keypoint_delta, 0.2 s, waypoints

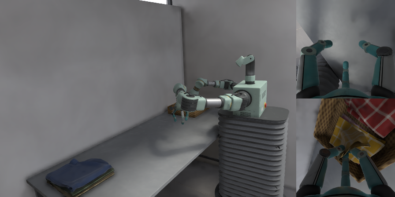R 373 578 2126, -42 84 34, 66 54 -53, 0, tips 0 -11 148, 4 4 148, -6 3 148. L 202 555 1517, 0 100 0, -90 0 44, 76, tips 0 46 147, 40 -23 147, -41 -23 147. Base. Camera 1492, -2 24 97, 100 8 0

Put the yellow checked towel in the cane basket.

R504510498467475526540531467t500536473i460475453m540477455 L500500500t500500500i500500500m500500500
